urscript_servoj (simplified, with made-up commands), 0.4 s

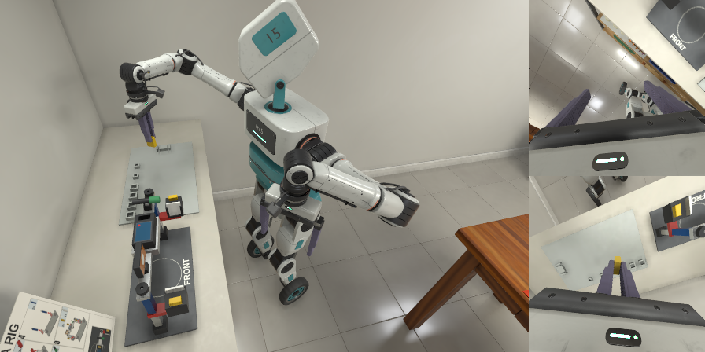R joints 126 41 -109 82 -65 100 86, 494 -261 340, -1 0 -100, 73 68 -1, 15. L joints 167 79 -134 111 -66 116 -119, 315 416 349, 0 0 -100, 48 -88 0, 128. Torso joints 399. Base. Camera 636 752 989, -42 -61 -67, -84 54 4
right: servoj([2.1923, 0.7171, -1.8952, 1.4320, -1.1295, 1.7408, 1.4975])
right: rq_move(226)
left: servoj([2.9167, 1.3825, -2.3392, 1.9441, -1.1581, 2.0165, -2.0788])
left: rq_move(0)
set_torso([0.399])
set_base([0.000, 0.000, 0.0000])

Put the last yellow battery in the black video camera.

right: servoj([2.1684, 0.5054, -1.8579, 1.1869, -1.0927, 1.7791, 1.4968])
right: rq_move(255)
left: servoj([2.9166, 1.3825, -2.3389, 1.9445, -1.1564, 2.0164, -2.0776])
set_base([0.000, 0.000, 0.0002])
